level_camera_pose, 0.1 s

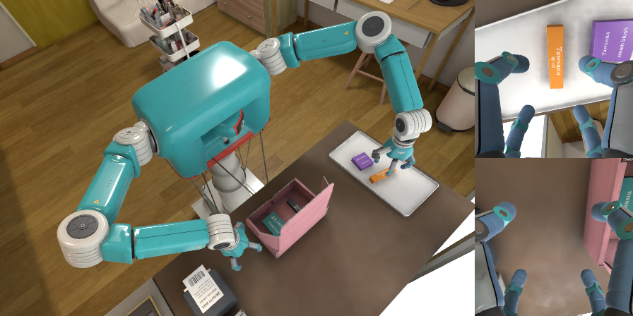R -115 867 252, 12 99 10, 98 -10 -15, 95, tips 0 -55 123, 54 0 123, 0 54 123, -54 0 123. L 398 882 520, 0 100 0, -92 1 39, 67, tips 0 40 123, 40 0 123, 0 -40 123, -40 0 123. Base. Camera 1739, -12 82 55, 99 14 0
R471717313512599510598490485095t500500500i500500500m500500500r500500500 L600720380500600500408501539067t500500500i500500500m500500500r500500500 B500500500

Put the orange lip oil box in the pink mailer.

R471717313512599510598490485096 L599725380500600500408500538067
